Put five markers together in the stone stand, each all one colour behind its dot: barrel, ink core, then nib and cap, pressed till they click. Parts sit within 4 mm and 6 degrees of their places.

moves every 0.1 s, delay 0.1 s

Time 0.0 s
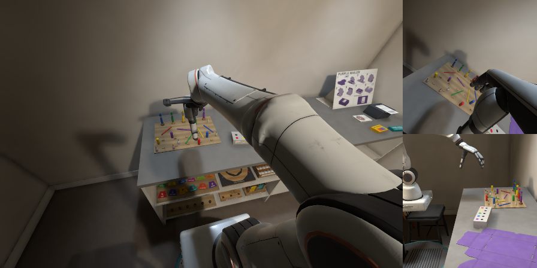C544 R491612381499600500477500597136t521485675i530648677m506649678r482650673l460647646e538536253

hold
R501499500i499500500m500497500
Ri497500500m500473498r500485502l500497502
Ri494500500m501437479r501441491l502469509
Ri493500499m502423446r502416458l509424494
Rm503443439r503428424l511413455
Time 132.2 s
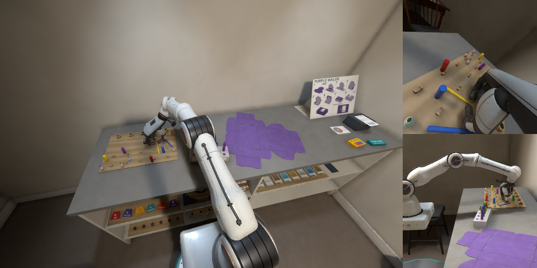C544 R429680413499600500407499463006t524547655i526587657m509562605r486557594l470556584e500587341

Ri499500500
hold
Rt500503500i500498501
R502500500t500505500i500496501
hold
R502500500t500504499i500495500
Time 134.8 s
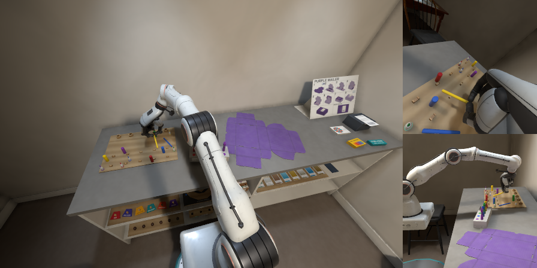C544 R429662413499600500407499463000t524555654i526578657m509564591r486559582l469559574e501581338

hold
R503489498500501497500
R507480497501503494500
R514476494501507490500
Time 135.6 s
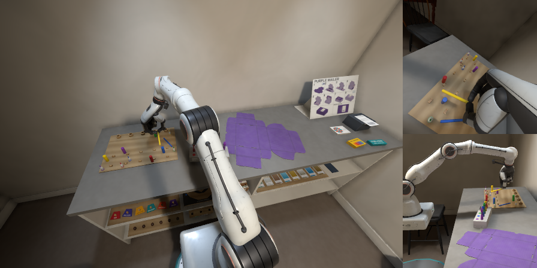C544 R439652410521598499405521478000t524555654i526578657m509564591r486559582l469559574e502572332

R518489493501512484500
R518489493502512485500
R517491494503512485500
R516491494504512486500
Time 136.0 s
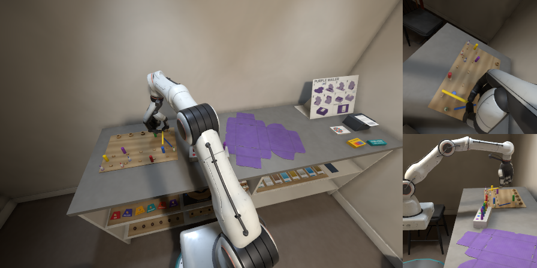C544 R447648407542591495409542496000t524555654i526578657m509564591r486559582l469559574e501568328

R516492494505513486500
R516491494505513486500
R516492495506512487500
R515492495507512487500
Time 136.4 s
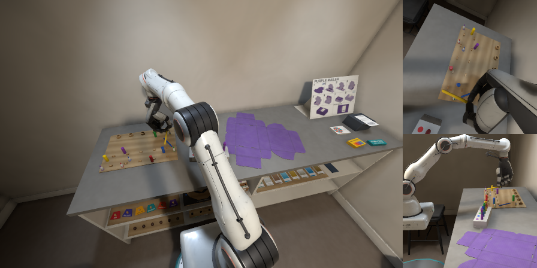C544 R455644405558581491420558516000t524555654i526578657m509564591r486559582l469559574e500564324

R515492494507512487500
R515493494508512488500
R516492495509512488500
R516492495510512488500
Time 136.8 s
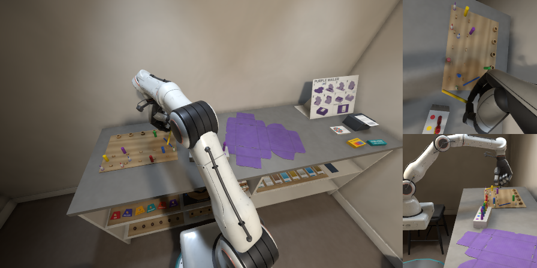C544 R462641403569571487437568537000t524555654i526578657m509564591r486559582l469559574e499561320

R516493494511512488500
R515492494511511489500
R516492494512510489500
R516492494512510489500
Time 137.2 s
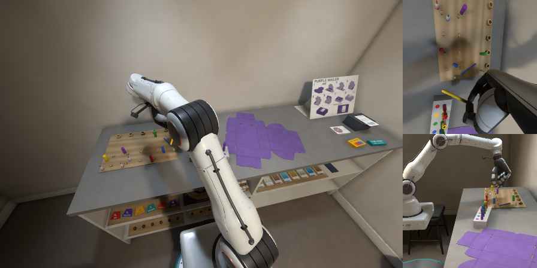C544 R469637401577561484457569558000t524555654i526578657m509564591r486559582l469559574e498558315

R516492494513509490500
R517492494514508490500
R517492493515508490500
R518492493515507490500t501503499i501496498r500501499
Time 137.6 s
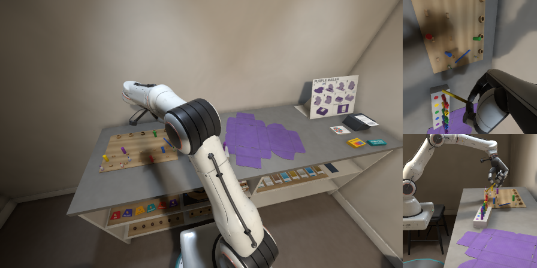C544 R476633399583553485476560576000t524555654i526578657m509564591r486559582l469559574e499554310

R518492493515506491500
R519491492516505491500
R520491492517504491500
R520490492517503492500
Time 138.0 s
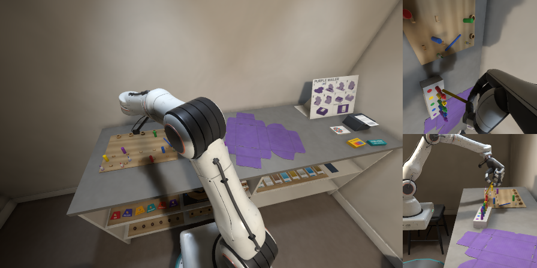C544 R484629396588546488490543590000t525555654i527577657m509564591r486560582l469559574e500551305

R522490491517502493500
R523489490517501493500
R525489489518500493500
R528492489517498493500
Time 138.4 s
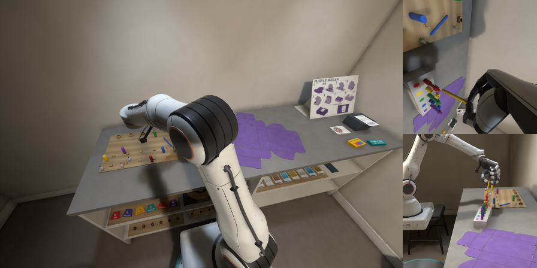C544 R494625393592539497496518598000t525555654i527577657m509564591r486560582l469559574e504546298

R528497489515498493500
R522508491510499493500
R513517495504500494500
R506515498500500496500
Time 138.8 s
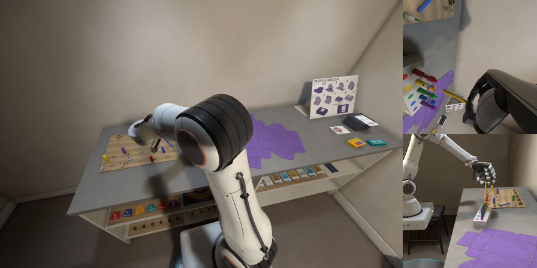C544 R503625390595531506494499600000t525555654i527577657m509564591r486560582l469559574e508543293

R503507499500500498500
R502501499500500499500
hold
hold
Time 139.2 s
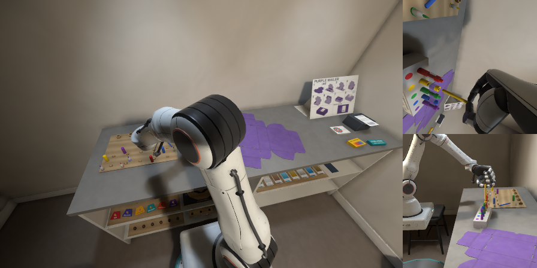C544 R504628390596528506494499600000t525555654i527577657m509564591r486560582l469559574e506544295

R501500499
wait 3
R501502499
R501504498500500499500
R501504498
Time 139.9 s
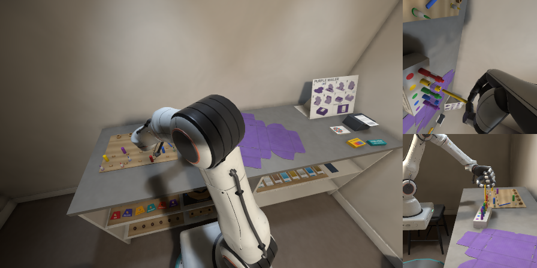C544 R504629390596527506494499600000t525555654i527577657m509564591r486560582l469559574e505544295

R501503499
R502502500
R502503500
R501507499
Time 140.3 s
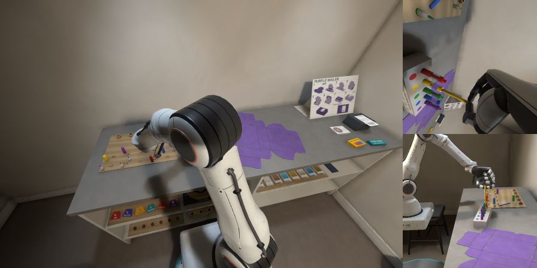C544 R505630389596527506494500600000t525555654i527577657m509564591r486560582l469559574e505545296

R501510499
R501513499
R501513499
R501509499
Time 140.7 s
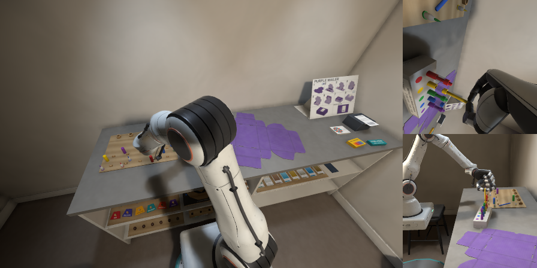C544 R504635389596527506494499600000t525555654i527577657m509564591r486560582l469559574e503546298

hold
hold
hold
R501509500
R501519500
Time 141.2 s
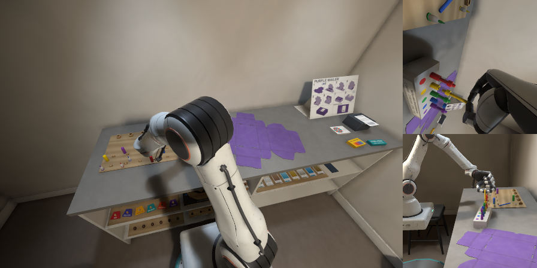C544 R504637389596527506494500600000t525555654i527577657m509564591r486560582l469559574e502547298

R502525499
R502525499
R501520499
R501514499
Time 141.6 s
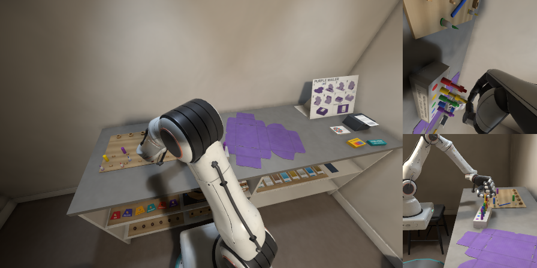C544 R505647389596526506494500600000t525555654i527577657m509564591r486560582l469559574e498551303

R501507499
hold
hold
hold
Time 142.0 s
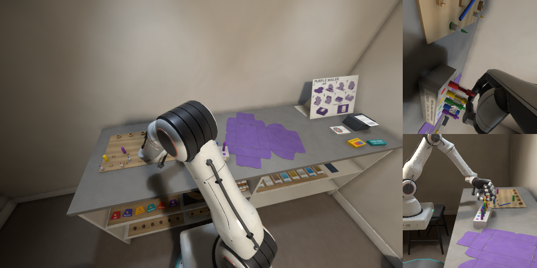C544 R505651389596526506494500600000t525555654i527577657m509564591r486560582l469559574e496552304

R501499499499499500500t500502499i500498499
R501499499500498500500t501500500i500499500
Rt500499500i500501500
Rt500498500i500502500
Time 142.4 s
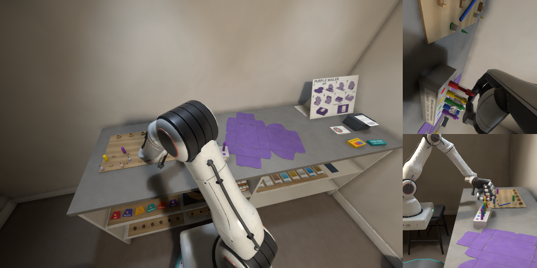C544 R504651389596526507493500600000t525555655i526577657m509564591r486560582l469559574e496552304

Rt500497500i500503500
R501499500t500495500i500506500m500499503r500499502l500499502
Rt500494500i499507500m500499507r500497504l501497504
Rm500498510r501496505l501497505
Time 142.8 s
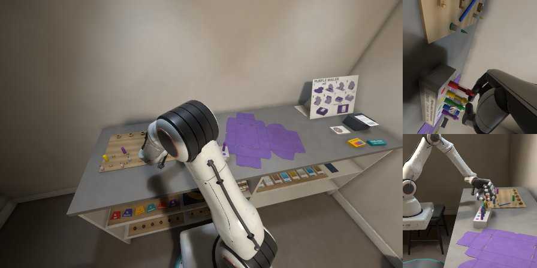C544 R504651389596526508492500600000t525551655i526581657m509563592r486560582l469558574e496552304

Ri499503500m500500508r500499508l501497505
R501497499m500500507r500500506
R501487499m500500503r499501505l501500502
R499477500500501501500m499500503r500500503l501500502
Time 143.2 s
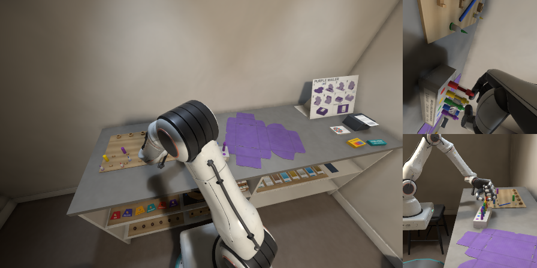C544 R504650389596526507492500600006t525547655i525586657m509562602r486557590l470554581e496552304

R491478504499505506500l501500502
R484486508499509511500r500500502l500500502
R480495510500511513500m500500501l500501502
R481502510501512514500
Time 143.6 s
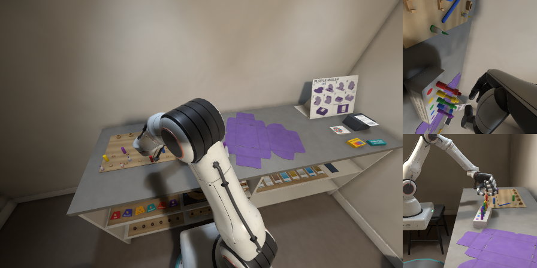C544 R500643391594534501499500600006t525547655i525587657m508562605r486557593l470554583e499550302

R482505509502513515500
R484504508502512515500
R485504507503512514500
R486504507504512514500
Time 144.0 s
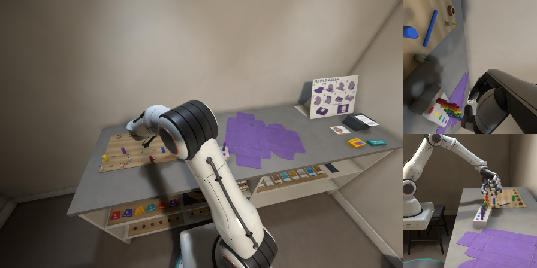C544 R491646394583554485518500598006t525547655i525587657m509562605r486557594l470555584e496554307

R487504507504512514500
R488503506505512514500
R488503505505511514500
R488503506506511514500
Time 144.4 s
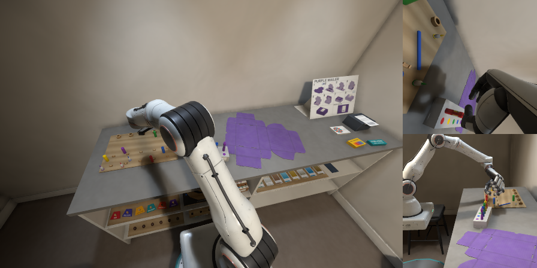C544 R484649397567570475536500593006t525547655i525587657m509562605r486557594l470555584e495556311

R488504506507512513500
R487504505507512513500
R487504504507512513500
R488504505508512512500
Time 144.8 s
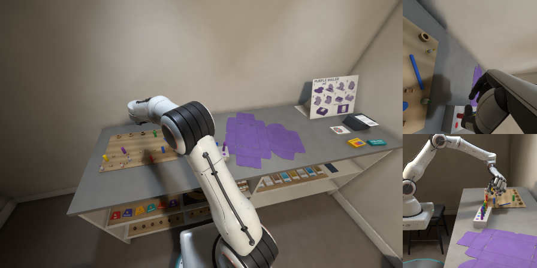C544 R477652399547584472552500586006t525547655i525587657m509562605r486557594l470555584e496558313

R488505505509512512500
R487505504509512512500
R486505503510512511500
R485505504510512510500
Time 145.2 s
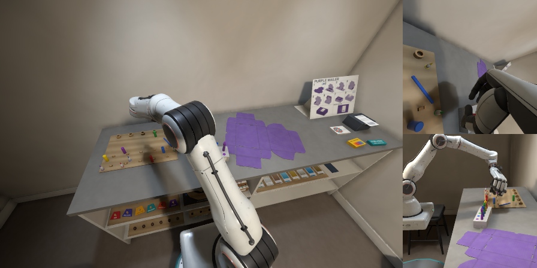C544 R470655402526594476566500575006t525547655i525587657m509562605r486557594l470555584e496558313

R484506504510512510500
R483507504511512510500
R481509504512511509500
R480510504511511508500
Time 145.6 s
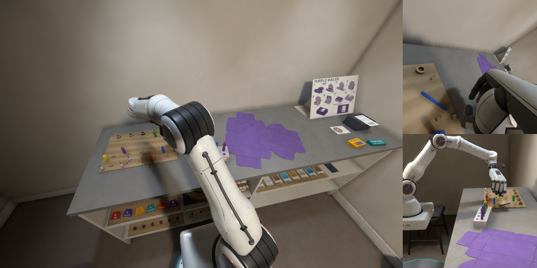C544 R461658404509599488579500561006t525547655i525587657m509562605r486557594l470555584e495558313

R484513504507508506500
R490515503504504503500
R495510501
R498504500
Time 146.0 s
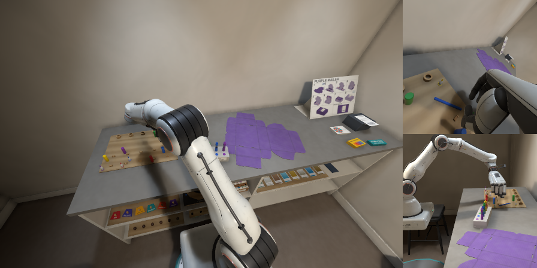C544 R454664407500600499586500551006t525547655i525587657m509562605r486557594l470555584e492561314

hold
hold
hold
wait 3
R499503506501500501500
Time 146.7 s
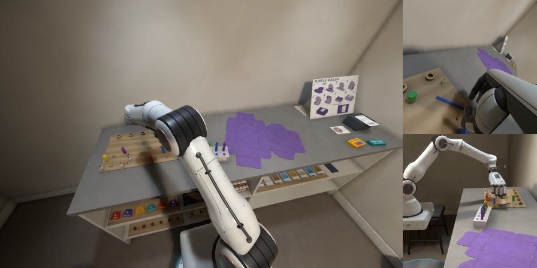C544 R453665407500600500586500551006t525547655i525587657m509562605r486557594l470555584e491562315

R497508512
R498517509
R500523503
R501525499
